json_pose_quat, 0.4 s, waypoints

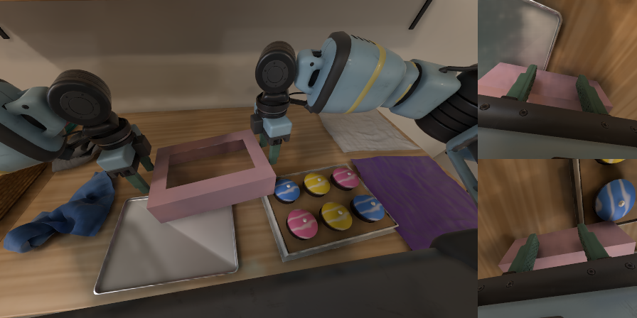R 487 -131 84, -7 -5 -100, -99 -9 8, 61. L 458 188 66, -8 -7 -99, 99 11 -9, 62. Base. Head -8 50. Camera 204 -11 405, 64 -9 -77, -14 -99 0
{"right": {"position": [0.487, -0.131, 0.084], "rotation": [0.043, 0.740, -0.672, -0.011], "gripper": 0.061}, "left": {"position": [0.458, 0.188, 0.066], "rotation": [0.009, -0.667, -0.744, 0.052], "gripper": 0.062}, "base": [0.000, 0.000, 0.000], "head": [-0.140, 0.873]}

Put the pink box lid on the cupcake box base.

{"right": {"position": [0.487, -0.130, 0.083], "rotation": [0.042, 0.740, -0.672, -0.011]}, "left": {"position": [0.458, 0.187, 0.064], "rotation": [0.009, -0.666, -0.744, 0.052]}, "head": [-0.142, 0.873]}
